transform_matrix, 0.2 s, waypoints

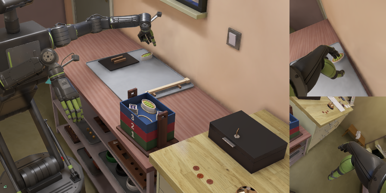R 559 -29 274, 0 0 -100, 100 0 0, 96, tips 15 -12 123, 21 106 124, 4 106 125, -13 107 122, -28 104 102. L 64 824 142, 22 34 -92, 96 -22 14, 52, tips 15 -13 124, 23 -80 125, 6 -81 125, -10 -40 66, -22 -39 60. Base. Camera 1657 -608 1108, -64 55 -54, 65 76 0
right matrix: 0.000 1.000 -0.002 0.559 1.000 0.000 -0.002 -0.029 -0.002 -0.002 -1.000 0.274; gripper: 0.096; thumb: 0.015 -0.012 0.123; index: 0.021 0.106 0.124; middle: 0.004 0.106 0.125; ring: -0.013 0.107 0.122; little: -0.028 0.104 0.102
left matrix: 0.153 0.964 0.216 0.064 0.914 -0.221 0.340 0.824 0.376 0.145 -0.915 0.142; gripper: 0.052; thumb: 0.015 -0.013 0.124; index: 0.023 -0.080 0.125; middle: 0.006 -0.081 0.125; ring: -0.010 -0.040 0.066; little: -0.022 -0.039 0.060
base: 0.000 0.000 0.000

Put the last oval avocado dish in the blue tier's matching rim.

right matrix: 0.000 1.000 -0.001 0.560 1.000 0.000 -0.001 -0.029 -0.001 -0.001 -1.000 0.274
left matrix: 0.012 0.985 0.171 0.027 0.917 -0.079 0.391 0.831 0.399 0.152 -0.904 0.132; gripper: 0.053; little: -0.021 -0.039 0.059
